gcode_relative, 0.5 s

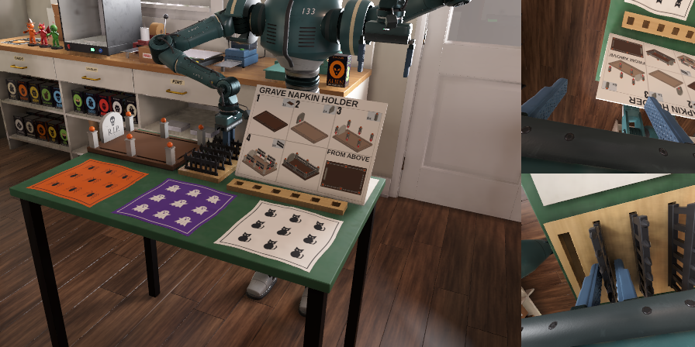R 321 -128 41, 0 0 -100, 100 1 0, 19. L 374 371 373, 0 0 -100, 0 -100 0, 110. Base. Camera 1633 599 634, -82 -38 -42, -43 90 2

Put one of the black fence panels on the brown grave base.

T1 G91 G1 X-0.1 Y0.1 Z-0.3 A0.0 B0.0 C0.0 S8.6
